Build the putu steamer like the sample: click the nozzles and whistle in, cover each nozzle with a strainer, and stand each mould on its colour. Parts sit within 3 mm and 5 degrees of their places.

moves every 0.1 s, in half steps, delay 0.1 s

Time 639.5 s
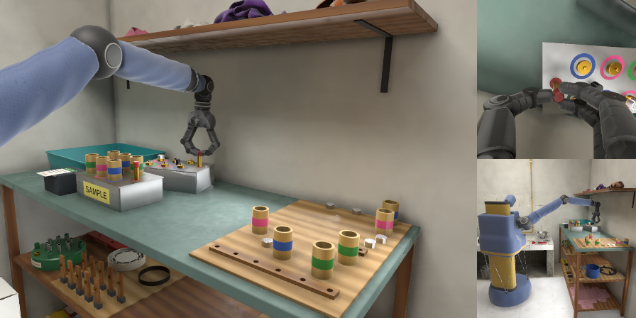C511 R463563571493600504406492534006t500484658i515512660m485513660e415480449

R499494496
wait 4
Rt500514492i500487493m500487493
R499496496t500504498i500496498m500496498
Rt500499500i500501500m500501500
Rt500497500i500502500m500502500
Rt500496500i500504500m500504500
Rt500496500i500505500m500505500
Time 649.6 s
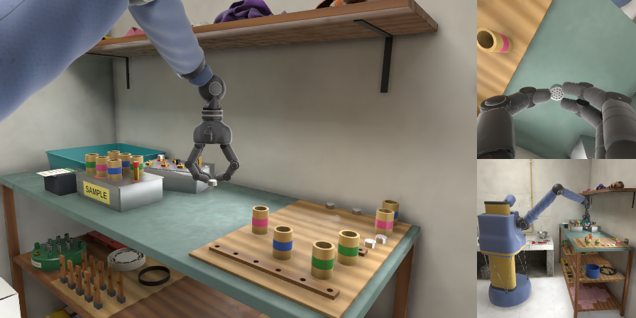C511 R480566490500600499401501514016t500479659i515518660m485518660e457456380

R431480587
R431482584
R431482584e453510581
R432482585e449510583
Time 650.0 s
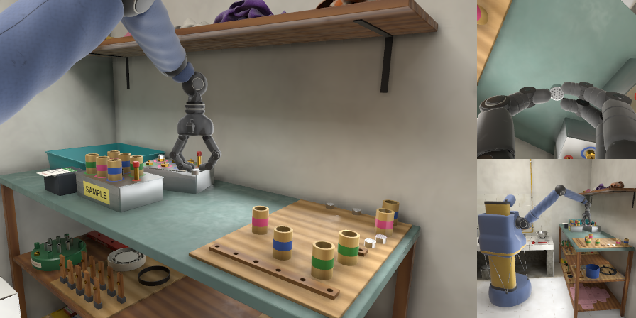C511 R465563509500600499401501514016t500479659i515518660m485518660e449456397

R431480587e445512584
R432482585e441516582
R431484587e436520584
R431486587e432524585
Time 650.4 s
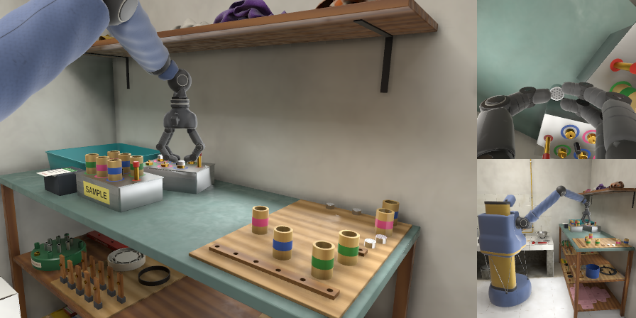C511 R451560528500600499401501514016t500479659i515518660m485518660e435457414

R431494587e431530587
R432502585e432536582
R431506587e429544582
R432506585e427550582
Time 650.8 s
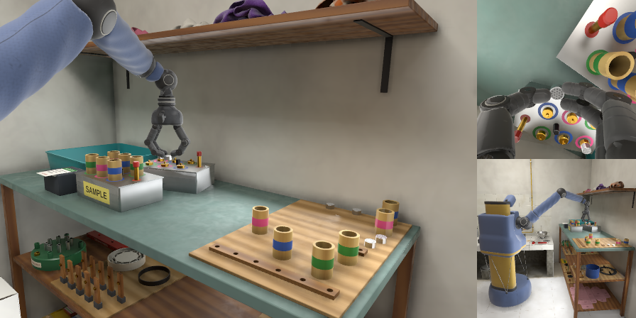C511 R436559548500600499401500514016t500479659i515518660m485518660e419461431

R431508587e421556582
R431506587
R434508581
R439506575
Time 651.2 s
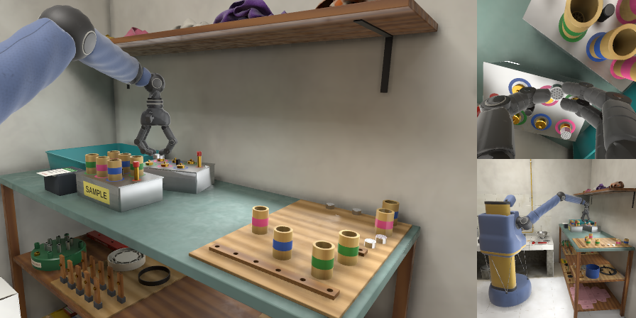C511 R421562567500600498401500514016t500479659i515518660m485518660e401471448

R452504557
R468500536
R487496515504500501500
hold
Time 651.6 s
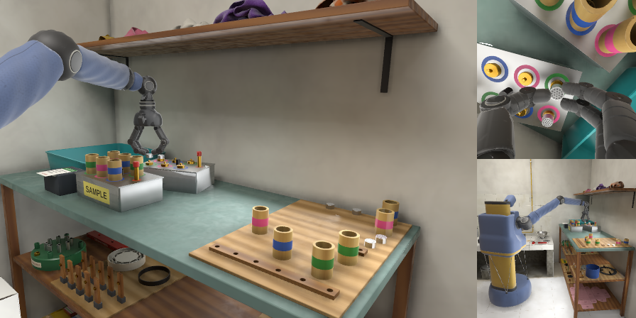C511 R412564578500600499401500514016t500479659i515518660m485518660e387482459

hold
hold
hold
hold
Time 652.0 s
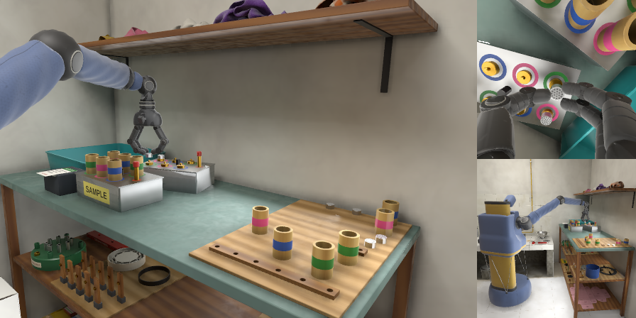C511 R412564578500600500401500514016t500479659i515518660m485518660e388482459

R501494496
R503494494
R502496493
hold
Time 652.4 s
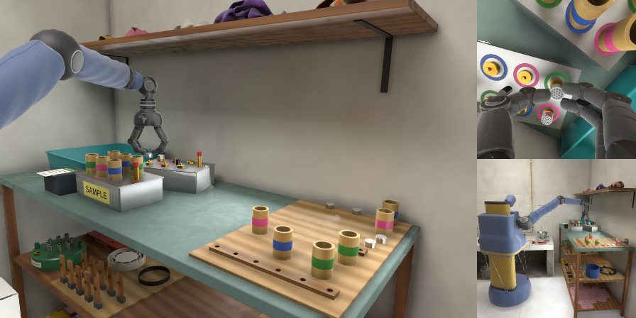C511 R413563578500600500401500514016t500479659i515518660m485518660e388481459

hold
hold
R499502496
R499510496
R500516497
